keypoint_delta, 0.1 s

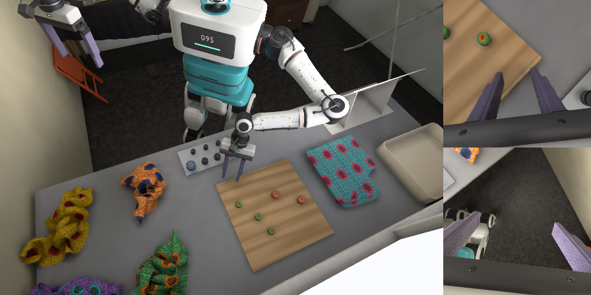R -442 530 661, 0 100 0, -94 0 34, 128. L 79 897 409, -11 91 -40, -96 0 27, 48. Base. Camera 954, 4 85 52, 100 -5 0

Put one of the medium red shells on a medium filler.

R500500500500500500500500500 L545500483503501499505500504 B500500500
